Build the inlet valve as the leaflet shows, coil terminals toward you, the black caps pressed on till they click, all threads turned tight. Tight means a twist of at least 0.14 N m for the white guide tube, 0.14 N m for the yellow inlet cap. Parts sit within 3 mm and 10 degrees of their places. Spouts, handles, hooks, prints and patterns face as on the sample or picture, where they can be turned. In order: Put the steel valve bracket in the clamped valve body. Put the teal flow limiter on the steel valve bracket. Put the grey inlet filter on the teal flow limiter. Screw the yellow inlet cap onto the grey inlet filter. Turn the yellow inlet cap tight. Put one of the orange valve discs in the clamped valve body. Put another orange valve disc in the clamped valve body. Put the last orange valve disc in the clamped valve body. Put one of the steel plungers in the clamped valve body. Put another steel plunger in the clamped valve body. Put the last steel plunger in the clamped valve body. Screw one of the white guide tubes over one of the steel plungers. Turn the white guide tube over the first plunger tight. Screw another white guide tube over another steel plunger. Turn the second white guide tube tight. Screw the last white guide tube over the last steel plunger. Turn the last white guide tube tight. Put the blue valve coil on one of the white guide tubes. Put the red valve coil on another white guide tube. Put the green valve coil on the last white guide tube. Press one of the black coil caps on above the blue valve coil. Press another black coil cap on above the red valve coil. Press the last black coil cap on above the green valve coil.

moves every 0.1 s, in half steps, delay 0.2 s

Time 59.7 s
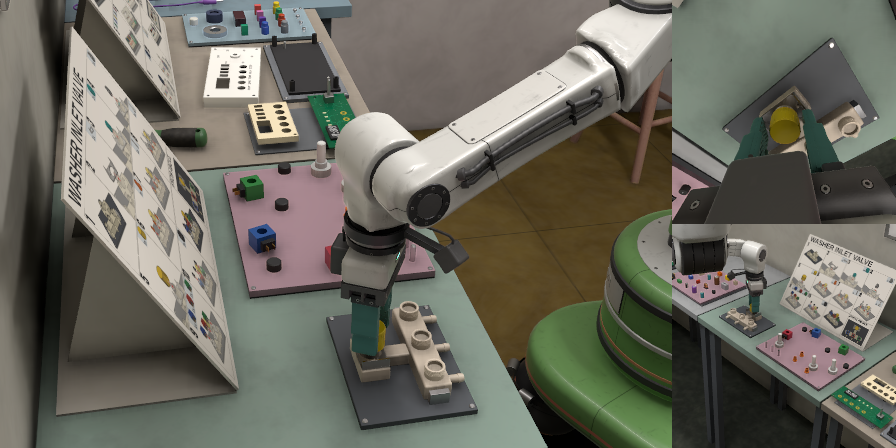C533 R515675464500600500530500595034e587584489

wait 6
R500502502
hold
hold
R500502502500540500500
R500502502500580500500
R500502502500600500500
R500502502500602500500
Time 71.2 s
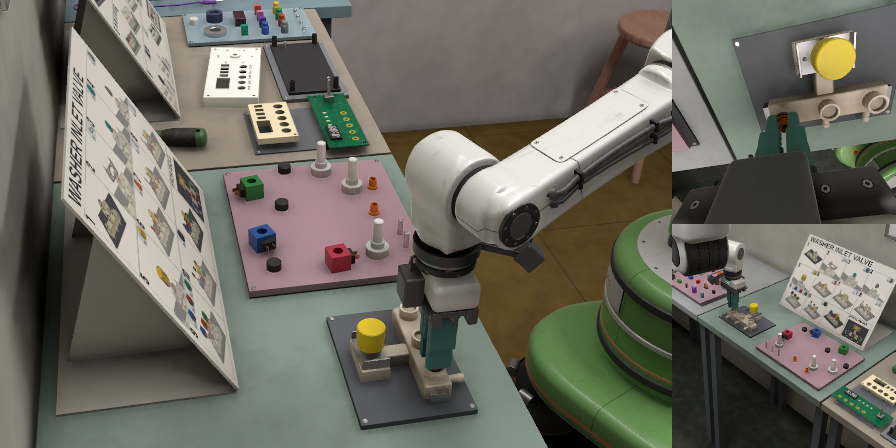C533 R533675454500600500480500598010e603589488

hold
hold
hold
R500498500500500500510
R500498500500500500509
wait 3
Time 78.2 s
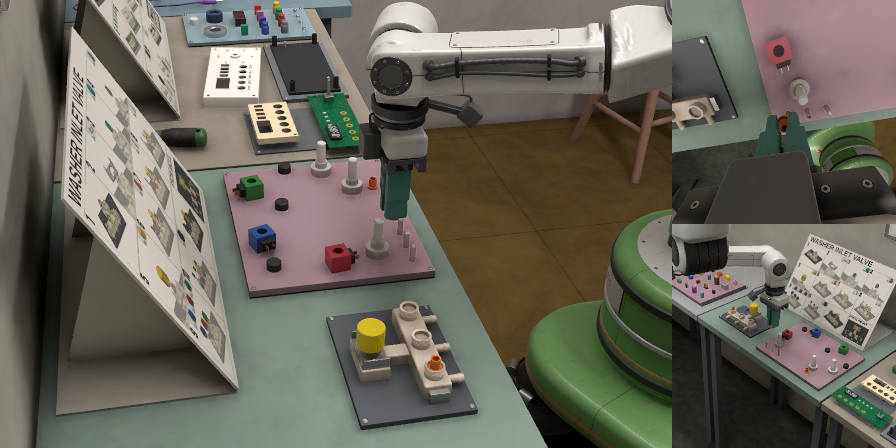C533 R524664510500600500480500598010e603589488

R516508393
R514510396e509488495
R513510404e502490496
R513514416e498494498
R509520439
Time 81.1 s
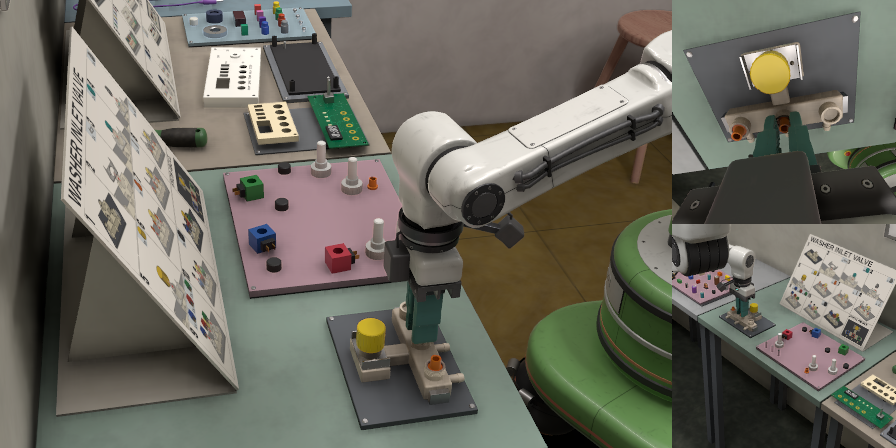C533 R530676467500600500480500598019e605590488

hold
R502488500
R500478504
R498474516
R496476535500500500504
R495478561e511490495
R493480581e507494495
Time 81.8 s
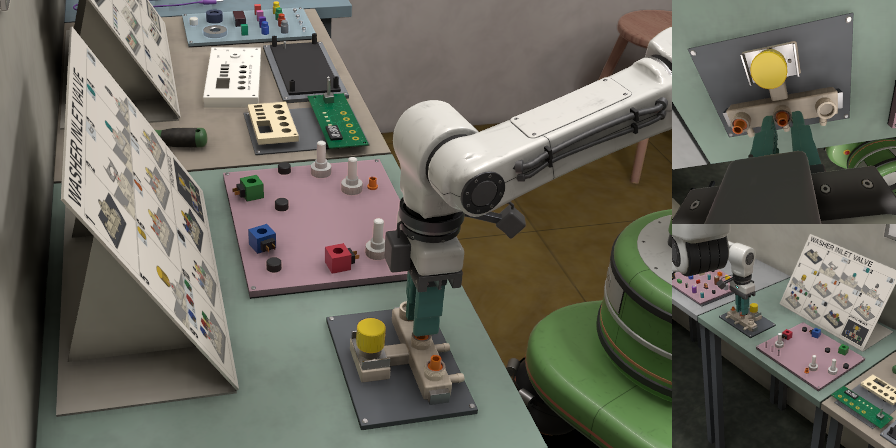C533 R530672469500600500480500598019e607589487

R491484596e504502500
R490488602e496508504
R488490608e489508505
R488492608
R490494606
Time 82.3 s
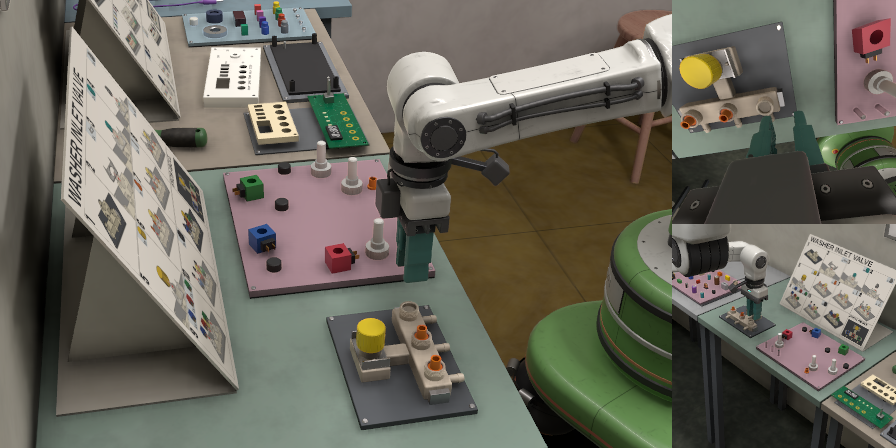C533 R528668492500600500480500598023e607589487

R490496606
R490496606
R490496606e459516515
R490498606e454516517
R488500606e450520524
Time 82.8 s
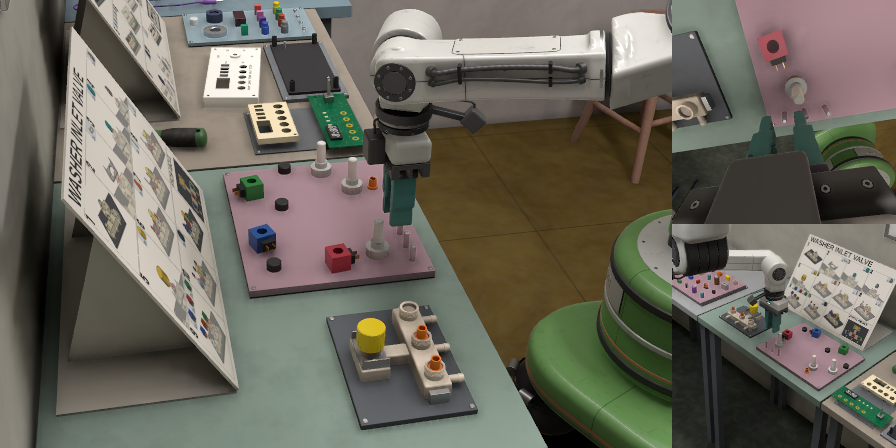C533 R525666520500600500480500598023e600594491

R490502606e449526530
R490506606e448528534
R491510598e450528536
R490516588e454526535
R492520569
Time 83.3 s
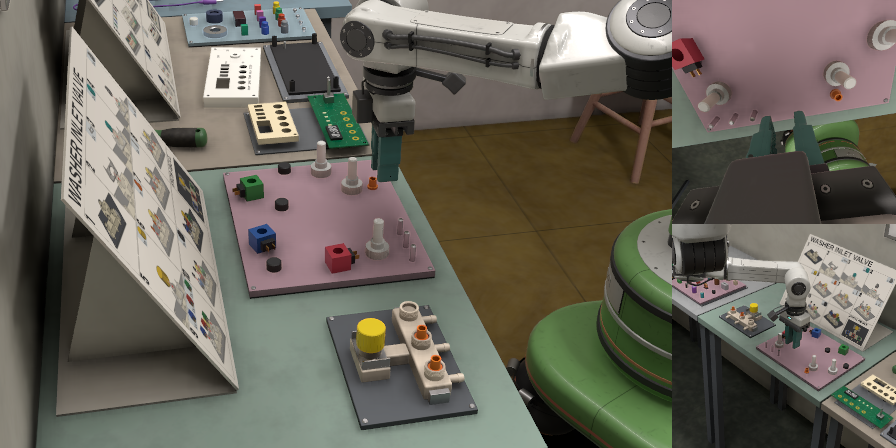C533 R522667547500600500480500598023e586600498

R496524551
R497522529
R500518514
hold
R500502500
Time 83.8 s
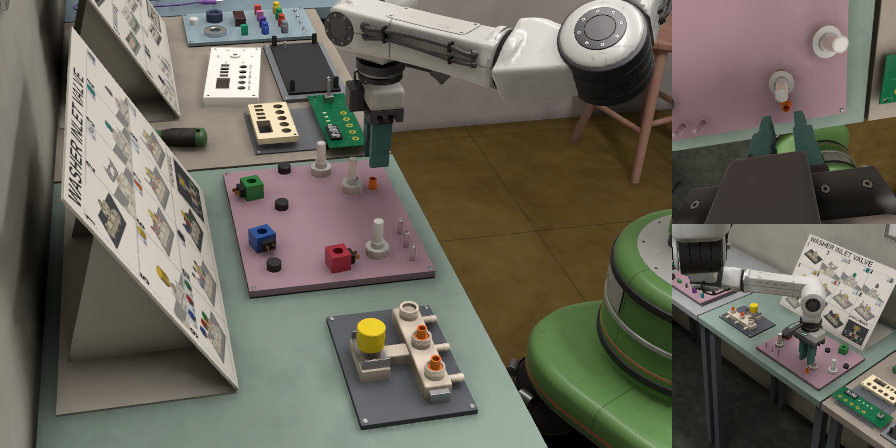C533 R521673561500600500480500598023e580605505

hold
R500500500
hold
R500504500
R500510500
R500518500
R500526500
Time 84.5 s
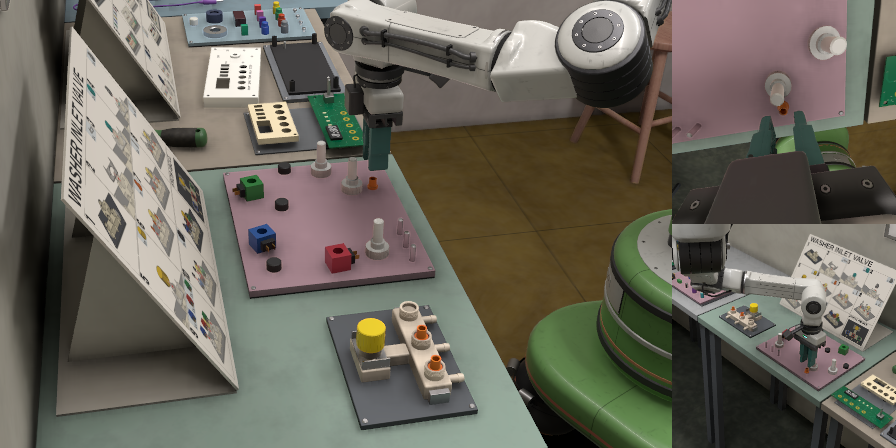C533 R521674561500600500480500598023e581605505

R500528500
R502526500
R500520500500500500476
R500512500
R500506500
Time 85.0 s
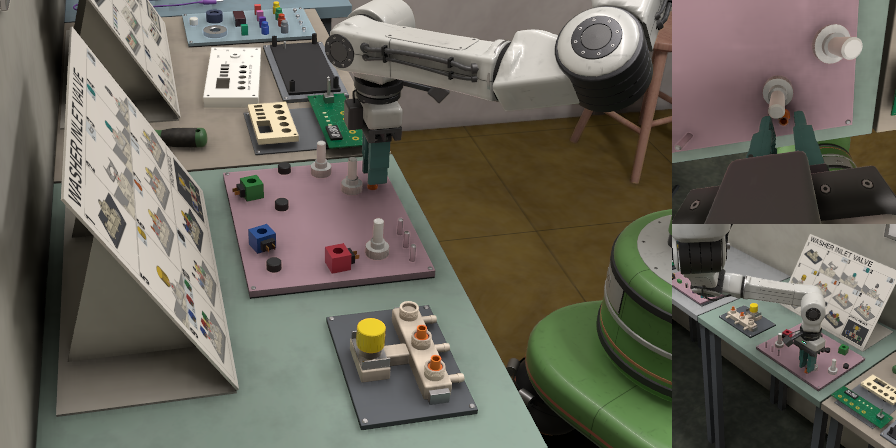C533 R521681561500600500480500598023e582608507

hold
hold
hold
hold
hold
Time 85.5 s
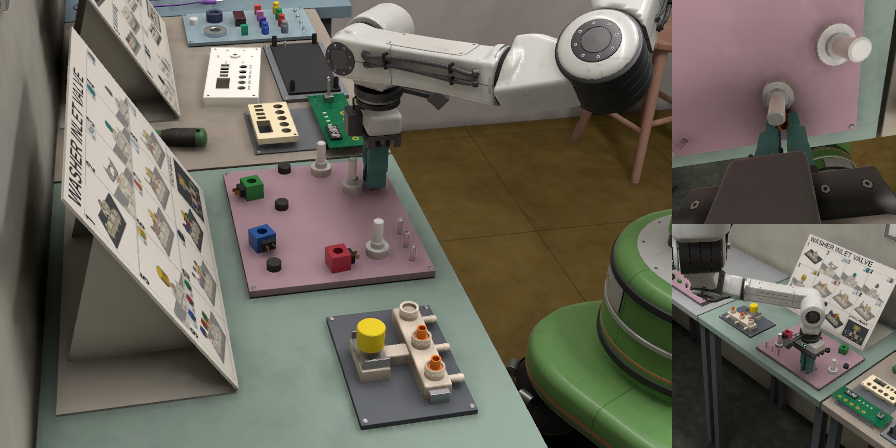C533 R521682561500600500480500598011e582608507

hold
R500492500
R500482498
R501468492
R504458479e505476477
R504452451e518466464
R507454425e533462456
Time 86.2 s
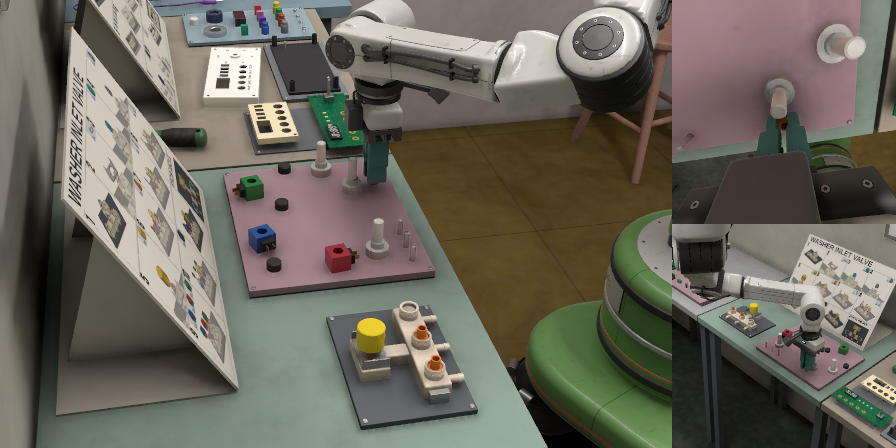C533 R521677560500600500480500598010e582606505

R509462406e547464454
R510470398e552464458
R510476394e552466462
R510482392e550468466
R510486392e547470472
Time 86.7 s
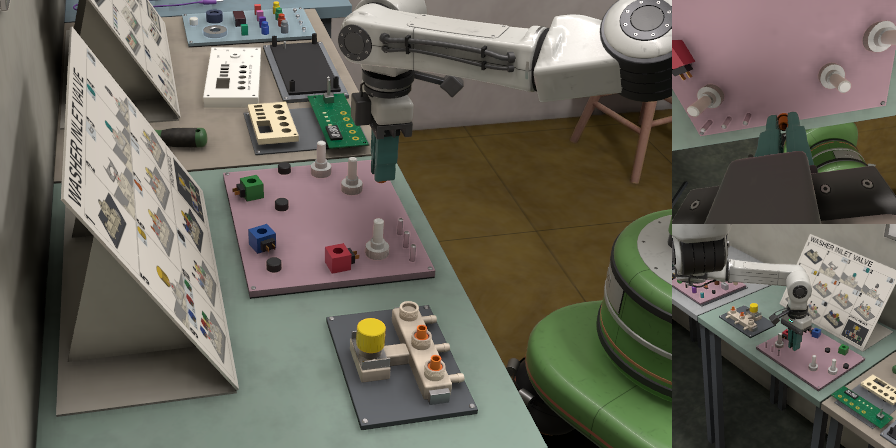C533 R523667538500600500480500598010e594596494

R510488392e544472477
R510490390e540474481
R510494390e534476484
R512496390e531480486
R512500394e523484489
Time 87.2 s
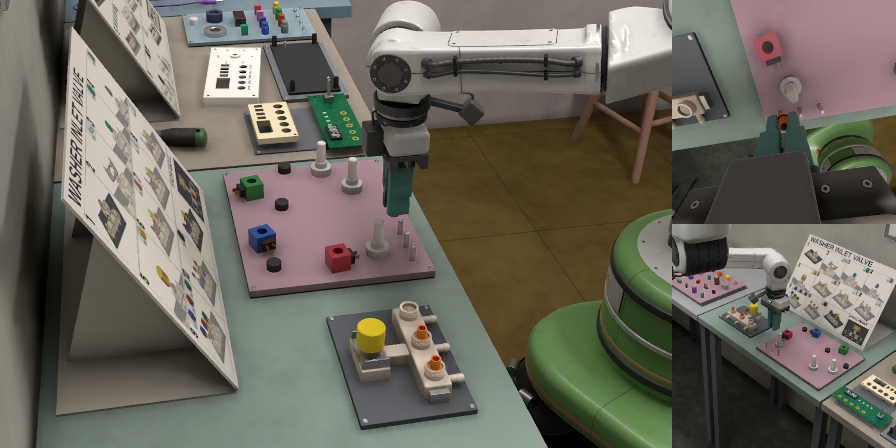C533 R526664510500600500480500598010e605589488

R510506398e515488492
R508514411e508494497
R506526433
R505534457
R502532480
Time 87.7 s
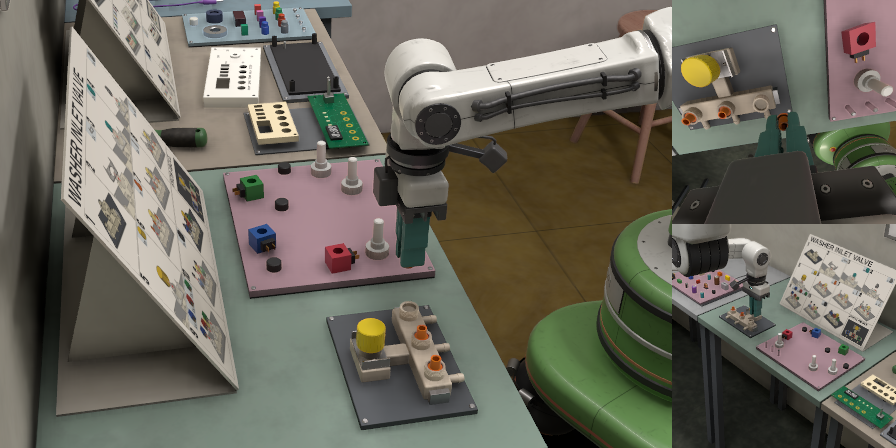C533 R528666484500600500480500598010e608587486

R499526494
R500518500
R500512502
hold
hold
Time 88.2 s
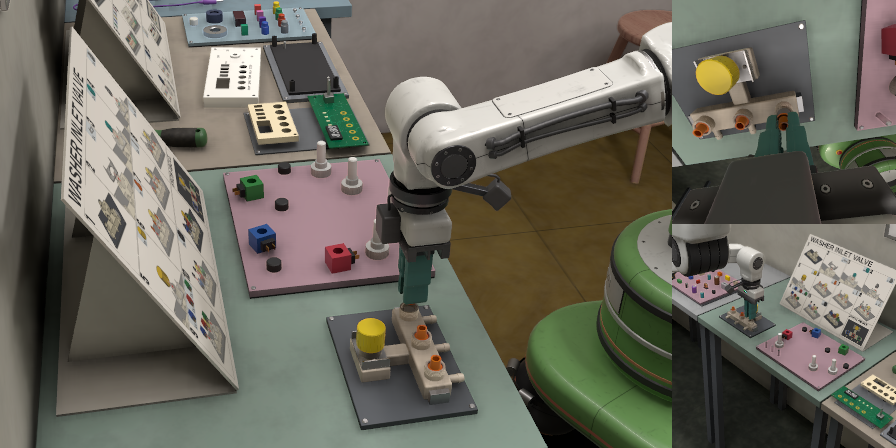C533 R528673480500600500480500598010e607590488

hold
R500500500
R500502500
R500504500
R500508500
R500508500
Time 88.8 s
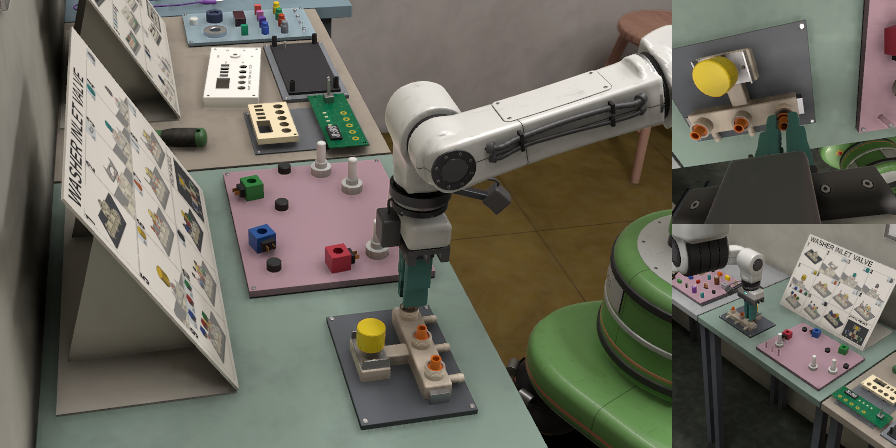C533 R528674480500600500480500598010e607590488

R500508502
R500506500
R500504500
hold
hold
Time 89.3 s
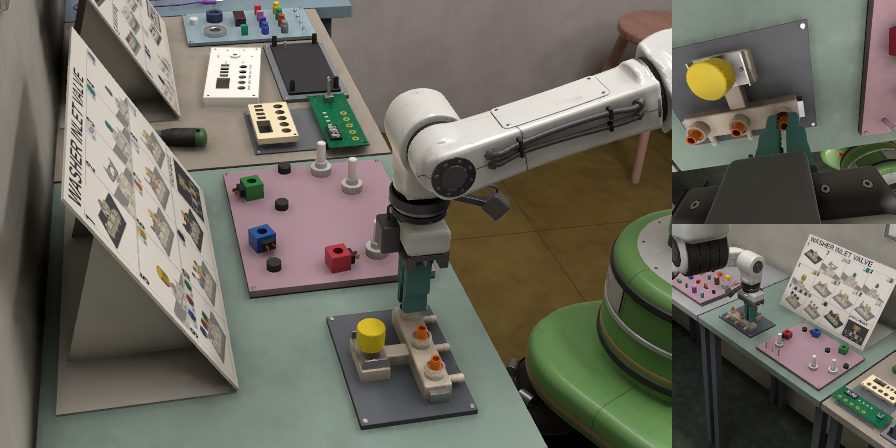C533 R528676480500600500480500598010e606591489

R500500500500500500510
R500498500500500500509
hold
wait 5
R500490502
R500480504
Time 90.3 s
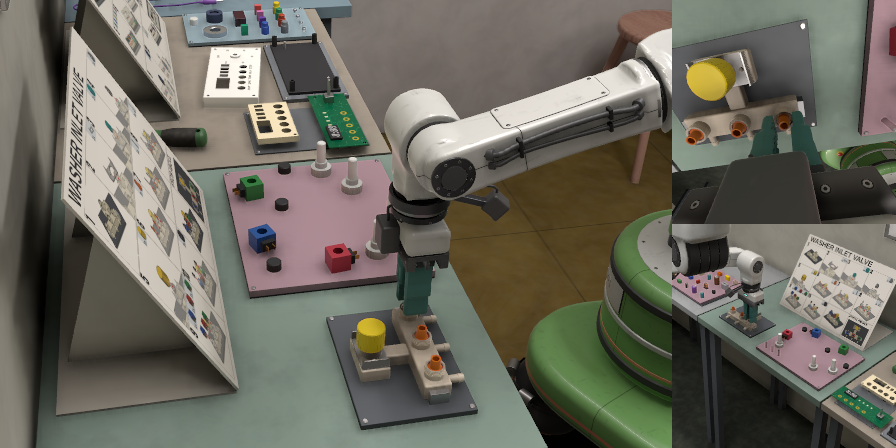C533 R528676480500600500480500598019e606591489

R502468518
R505464540e513484490
R506470572e515490494
R509480596e512498499
R508488608
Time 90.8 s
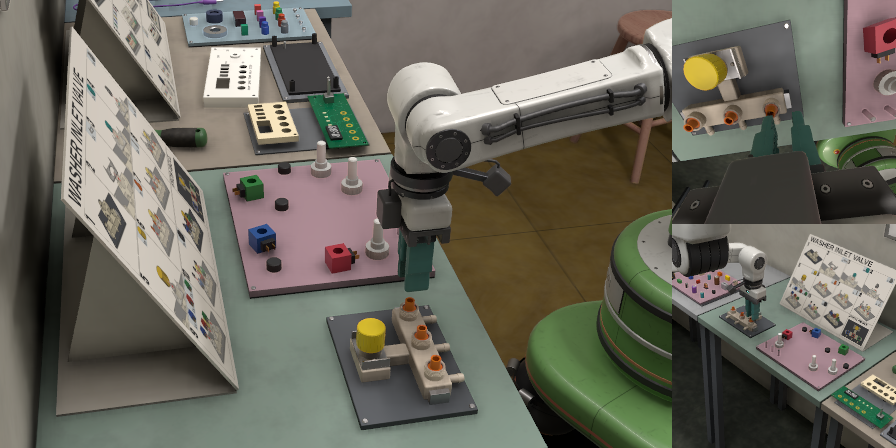C533 R529669488500600500480500598019e609589487

R510496604
R508508588
R508516568
R505518542
R500516520
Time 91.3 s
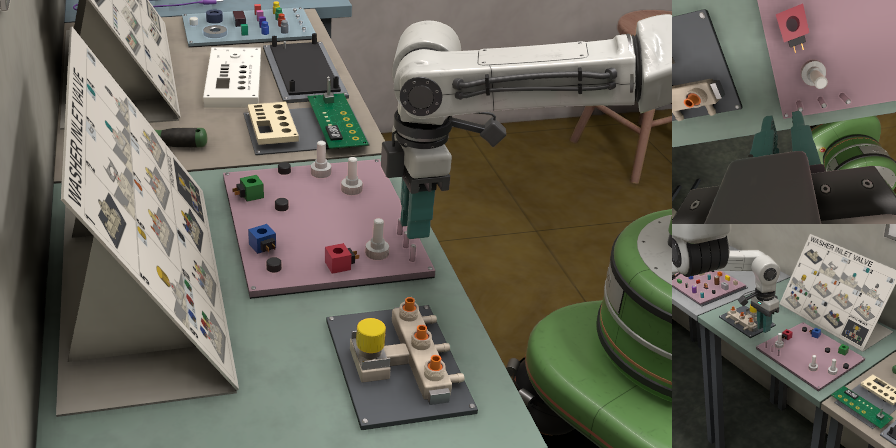C533 R532669512500600500480500598019e609593489

R501510508
R500504502
hold
hold
hold
R500508500
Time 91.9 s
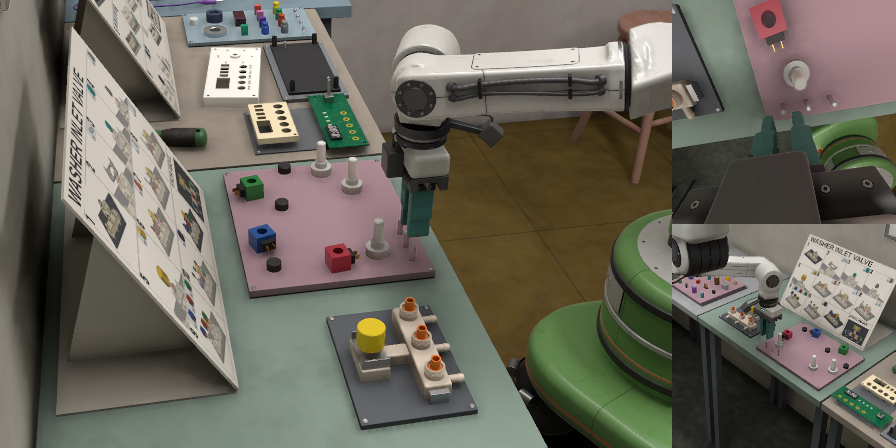C533 R532672515500600500480500598019e608594490

R500518498
R500528500
R500532500
R500532500e499510506
R502528500500500500480e498506504
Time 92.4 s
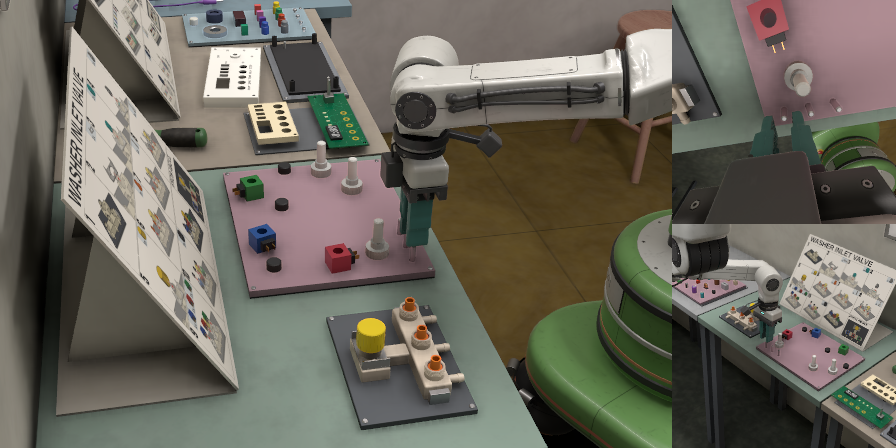C533 R532676514500600500480500598019e608596491

R502520500
R500510500
R500504500
hold
R500500500
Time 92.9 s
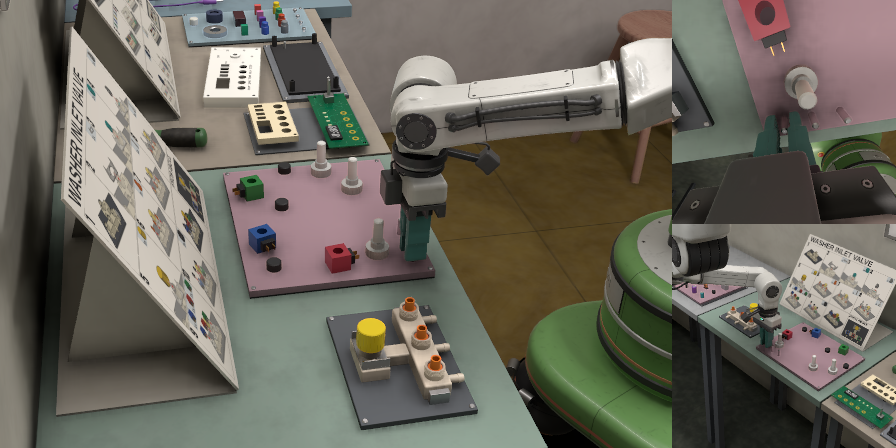C533 R532681514500600500480500598007e608598492

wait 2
R500494500
R500486500
R500474500
R500464498
R500452484
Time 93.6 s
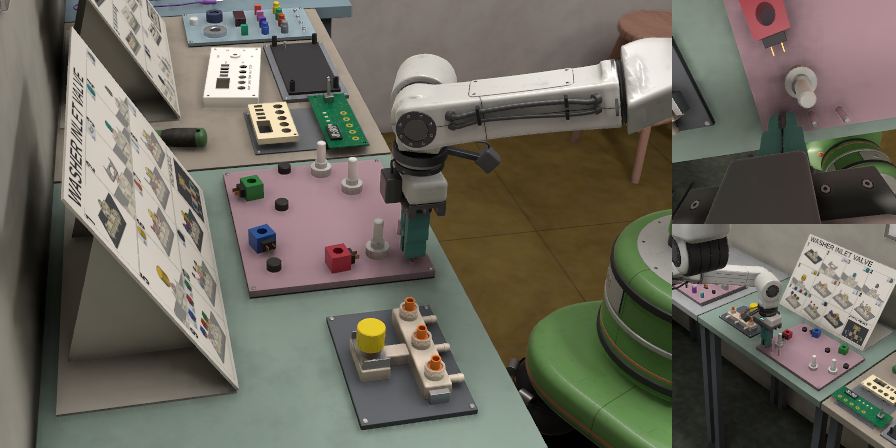C533 R532680514500600500480500598006e608597492

R502444466
R501448437
R502456413e518462480
R503468399e518464482
R504476395e513470486
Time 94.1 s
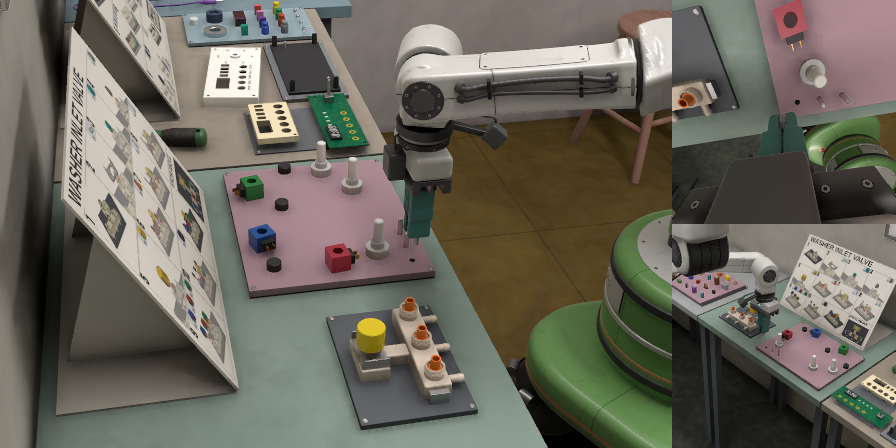C533 R532667505500600500480500598006e611590487

R502482395e507476489
R502486393e503480492
R502490393e495482493
R504494395e489484495
R503498403e486488498
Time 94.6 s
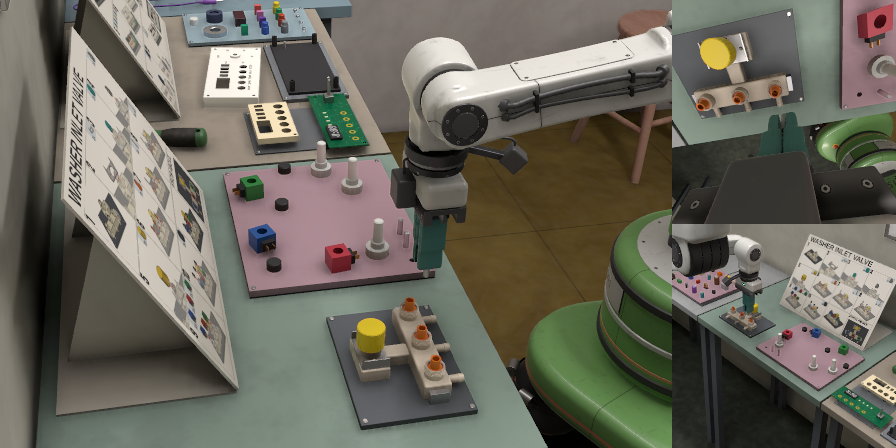C533 R532662477500600501480500598006e612583485

R502502415e482494500
R501512437e480500502
R501520458
R499522478
R499522492
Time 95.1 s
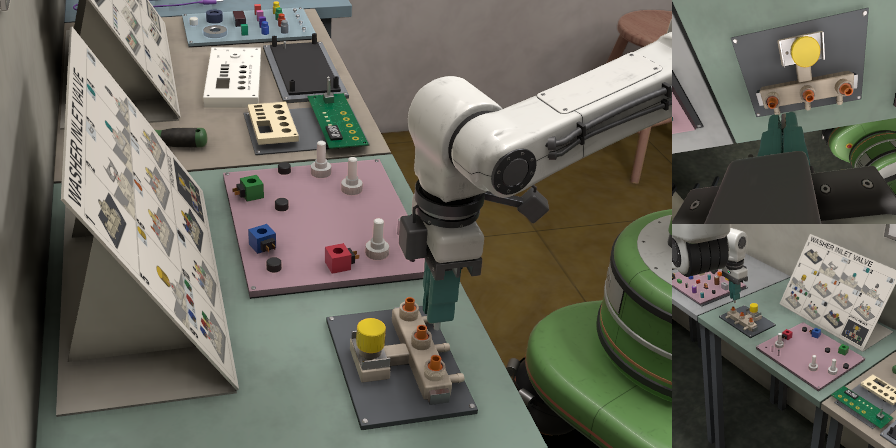C533 R533663456500600501480499598006e606582485

R500518500
R502512502
R500504502
hold
hold
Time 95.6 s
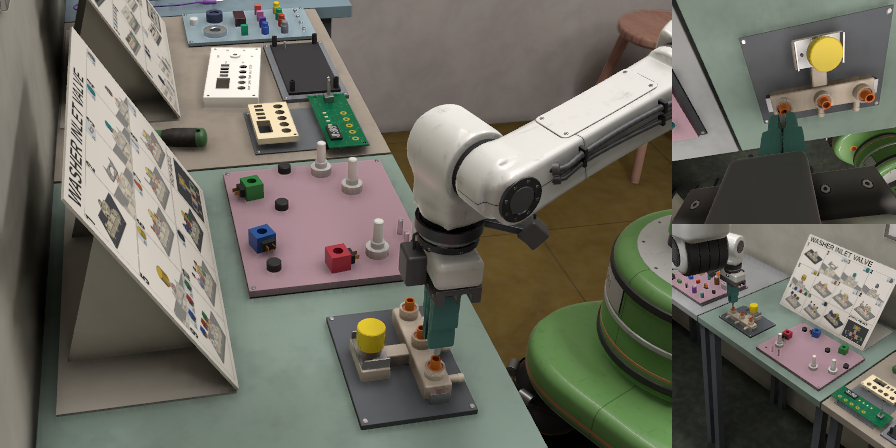C533 R533668454500600500480500598006e605584486

hold
R500500500
R500502500
R500504500
R500506500
R500508500
R500510500
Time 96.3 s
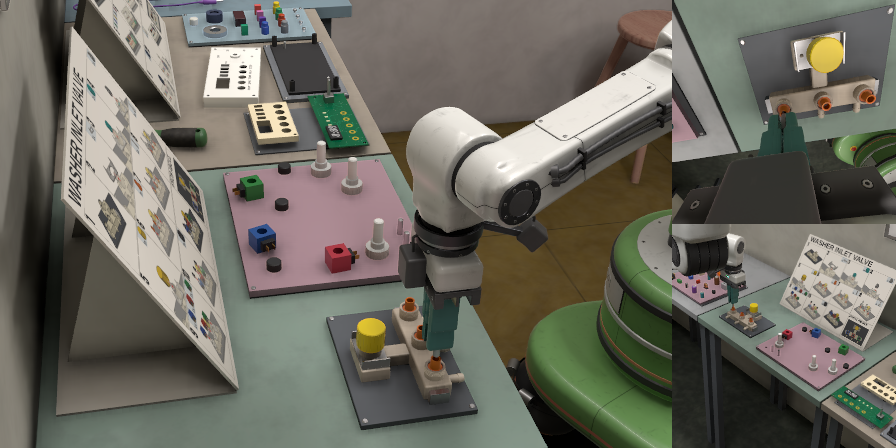C533 R533669454500600500480500598006e605585486

R500510500
R500508500
R500506502
hold
hold
